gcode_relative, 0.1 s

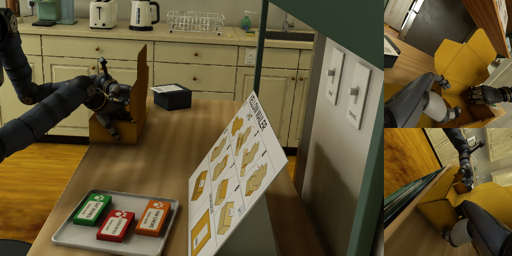R 530 -45 894, 47 1 -88, 2 100 2, 14, tips 16 32 124, 21 61 125, 4 61 125, -12 60 122, -27 62 109. L 504 168 933, -1 -97 -23, -99 3 -11, 52, tips 24 -16 124, 24 -82 125, 10 -85 125, -10 -41 65, -21 -40 58. Base. Camera 752 -1355 1425, 1 94 -35, 100 1 5

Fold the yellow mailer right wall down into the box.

T1 G91 G1 X2.2 Y-0.1 Z-0.6 A0.4 B-3.1 C0.0 S18.0
T1 M100 (ring) 0.0 1.2 0.0
T2 G91 G1 X0.0 Y0.0 Z0.0 A0.0 B0.0 C0.0 S55.9
